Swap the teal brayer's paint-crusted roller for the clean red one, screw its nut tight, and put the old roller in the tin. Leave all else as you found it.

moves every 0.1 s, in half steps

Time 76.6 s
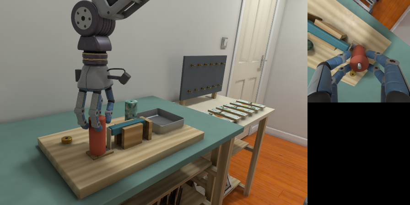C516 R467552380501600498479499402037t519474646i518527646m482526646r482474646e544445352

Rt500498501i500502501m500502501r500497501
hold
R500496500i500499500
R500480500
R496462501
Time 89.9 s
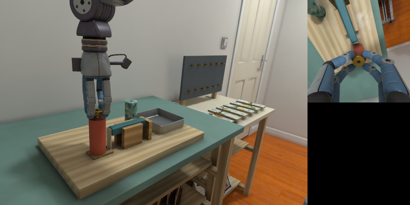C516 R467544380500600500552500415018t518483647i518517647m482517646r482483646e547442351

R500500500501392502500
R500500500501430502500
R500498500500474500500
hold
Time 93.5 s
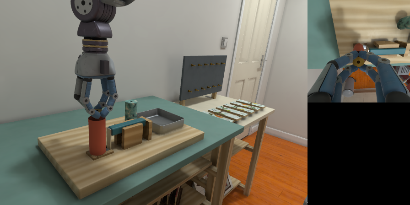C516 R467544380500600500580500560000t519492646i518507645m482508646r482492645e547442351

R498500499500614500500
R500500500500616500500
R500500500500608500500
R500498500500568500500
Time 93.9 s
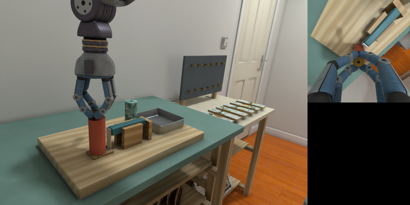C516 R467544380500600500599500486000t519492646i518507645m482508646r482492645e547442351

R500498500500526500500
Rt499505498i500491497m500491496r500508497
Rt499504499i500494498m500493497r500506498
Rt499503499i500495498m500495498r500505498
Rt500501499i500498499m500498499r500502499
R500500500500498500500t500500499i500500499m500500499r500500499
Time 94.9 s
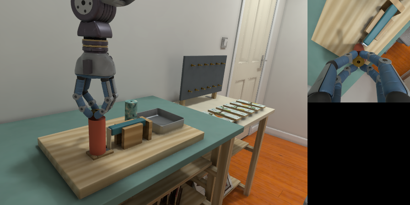C516 R467544380500600500599500486004t519490646i518510646m482509646r482489645e547442351

R500500500500440500500t499493500i500506500m500507500r500494500
R500500500500406500500t499492501i500507501m500508501r500492501
R500500500500390500500m500507501r500494501
R500500500500386500500t500499501i500502501m500502501r500499501
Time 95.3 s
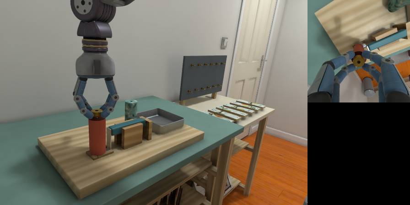C516 R467544380500600500590500544018t519483647i518517646m482517646r482482646e547442351

R500500500500386500500t500501500
R500500500500386500500
R500500500498386501500
R500500500498384501500
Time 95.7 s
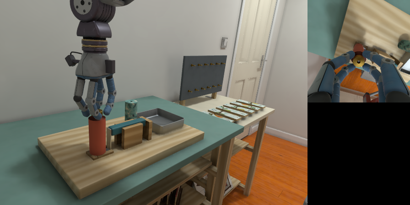C516 R467544380500600500528500596018t519483647i518517647m482517647r482483647e546442351

R500500500500384500500
R500500500500386500500
R500500500498386501500
R500500500498386501500
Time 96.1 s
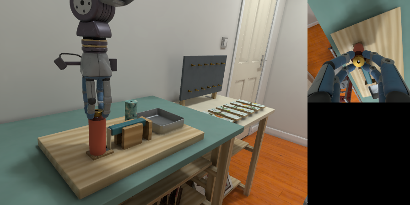C516 R467544380500600500447500585018t519483647i518517647m482517647r482483647e546442351

R500500500500386500500
R500500500501386502500
R500500500498386501500
R500500500500386500500
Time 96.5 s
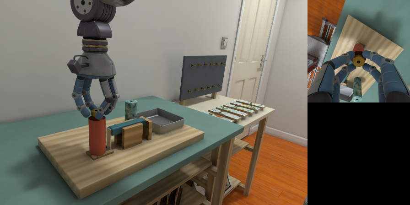C516 R467544380500600500402500518018t519483647i518517647m482517647r482483647e547442351

R500500500500384500500
R500498500500384500500
R500500500498386501500
R500500500498386501500
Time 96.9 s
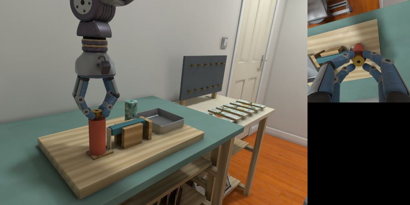C516 R467544380500600500421500438018t519483647i518517647m482517647r482483647e547442351

R500500500500386500500
R500500500500386500500
R500500500500386500500
R500500500500386500500
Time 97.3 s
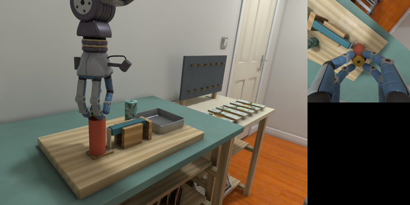C516 R467544380500600500492500400018t519483647i518517647m482517647r482483647e547442351

R500500500501386502500
R500500500498384501500
R500500500498384501500
R500502500500394500500
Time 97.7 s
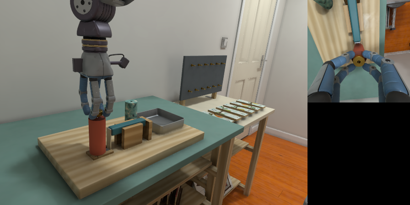C516 R467544380500600500569500428018t519483647i518517647m482517647r482483647e546442351

R500500500501432502500
R500500500500474500500
hold
hold
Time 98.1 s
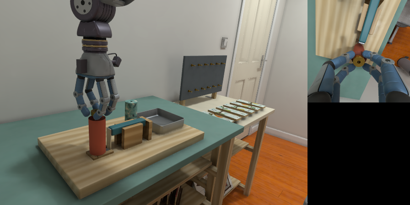C516 R467544380500600500588500452018t519483647i518517647m482517647r482483647e547442351

Rt500502500i500497500m500498500r500502500
R500500500500502500500t500505500i500494500m500495500r500505500
R500500500500504500500t500505500m500495500
R500500500500506500500t500505500i500495500m500495500r500505500
R500500500500512500500t500502499i500496498m500496499r500504499
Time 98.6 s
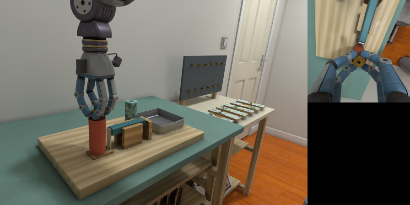C516 R467544380500600500586500450007t519489647i518512647m482513647r482488647e547442351

R500500500500526500500t500505497i500491496m500492496r500508496
R500500500500560500500t500508496i500487494m500487494r500512494
R498500501500594500500
R498498501502610499500r500510496
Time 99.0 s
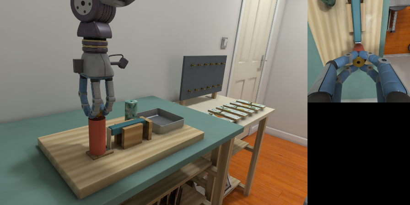C516 R467545380500600500559500419000t519492645i518507645m482508645r482491645e546442351

R500498500502614499500i500490496r500511496
R500498500500616500500t499506498
R500498500500616500500
R500498500500614500500m500490496
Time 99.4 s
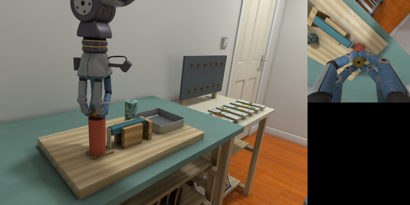C516 R467545380500600500479500402000t519492645i518507645m482508645r482492645e546442351

R500498500500614500500
R500498500500614500500
R500498500500614500500
R500498500500616500500
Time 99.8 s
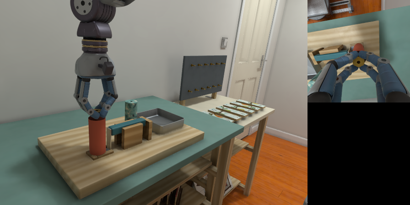C516 R467545380500600500414500449000t519492645i518507645m482508645r482492646e547442351

R500500500500616500500
R500500500499614498500
R500498500499614498500
R500498500500614500500
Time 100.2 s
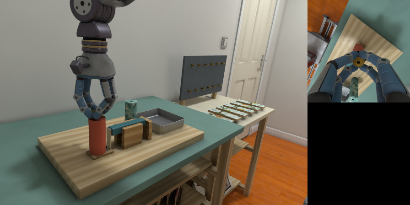C516 R467545380500600500405500530000t519492645i518507645m482508645r482492646e546442351

R500498500502614499500
R500498500502616499500
R500500500500616500500
R500498500500614500500
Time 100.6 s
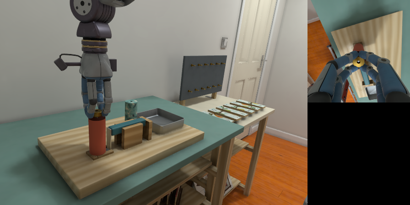C516 R467545380500600500459500591000t519492645i518507645m482508645r482492646e546442351

R500498500500614500500
R500498500502614499500
R500498500502616499500
R499500498500616500500
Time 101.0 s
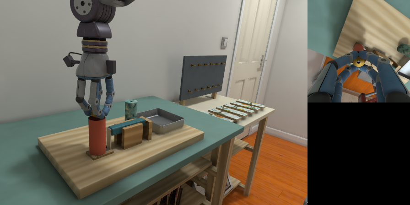C516 R467545380500600500540500592000t519492645i518507646m482508645r482492646e546442351

R500498500500614500500
R500498500500614500500
R500498500500614500500
R500498500500616500500
